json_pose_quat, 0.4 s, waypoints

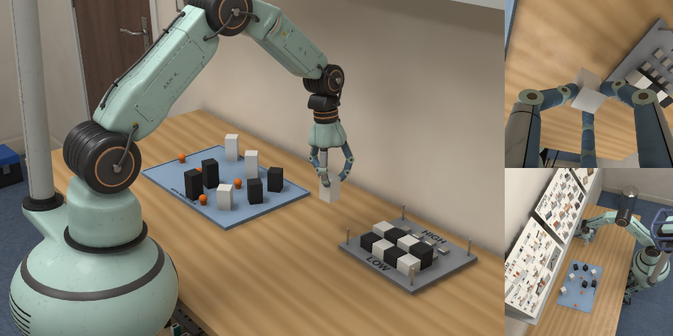R 555 -48 149, 0 -12 -99, 5 -99 12, 35, tips 0 -24 145, 23 12 146, -24 12 146. Base. Camera -468 -1102 897, 54 72 -44, 79 -61 -3
{"arm": {"position": [0.555, -0.048, 0.149], "rotation": [0.062, 0.998, 0.025, -0.001], "gripper": 0.035, "thumb": [0.000, -0.024, 0.145], "index": [0.023, 0.012, 0.146], "middle": [-0.024, 0.012, 0.146]}, "base": [0.000, 0.000, 0.000]}

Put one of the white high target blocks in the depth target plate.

{"arm": {"position": [0.599, -0.192, 0.144], "rotation": [0.064, 0.998, -0.003, -0.003], "gripper": 0.021, "thumb": [0.000, -0.013, 0.140], "index": [0.001, 0.004, 0.135], "middle": [-0.002, 0.004, 0.135]}}
